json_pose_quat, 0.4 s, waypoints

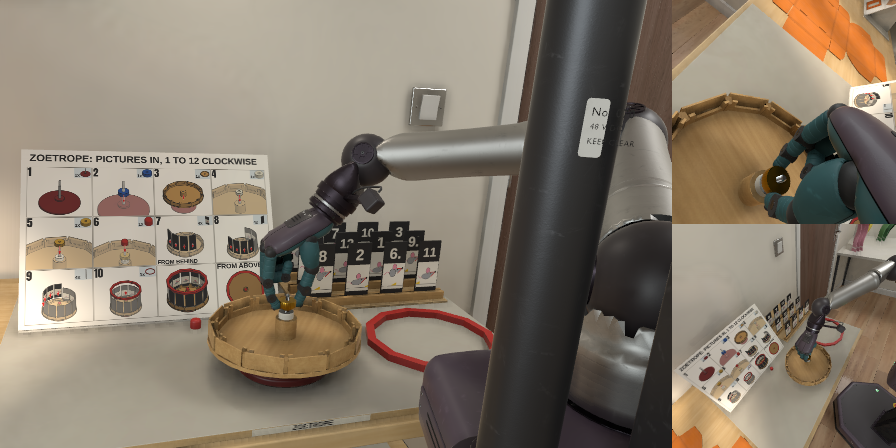R 418 319 117, -1 0 -100, -25 97 0, 10, tips 13 29 125, 18 63 126, 7 45 69, -10 42 62, -21 41 55. Base. Camera -407 314 460, 96 -7 -26, -5 -100 8
{"arm": {"position": [0.418, 0.319, 0.117], "rotation": [0.004, 0.128, -0.992, 0.001], "gripper": 0.010, "thumb": [0.013, 0.029, 0.125], "index": [0.018, 0.063, 0.126], "middle": [0.007, 0.045, 0.069], "ring": [-0.010, 0.042, 0.062], "little": [-0.021, 0.041, 0.055]}, "base": [0.000, 0.000, 0.000]}

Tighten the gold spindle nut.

{"arm": {"rotation": [-0.002, 0.128, -0.992, 0.002], "gripper": 0.017, "thumb": [0.016, 0.024, 0.124], "index": [0.016, 0.068, 0.125], "middle": [0.007, 0.045, 0.068], "ring": [-0.010, 0.041, 0.062]}, "base": [0.001, 0.001, 0.000]}
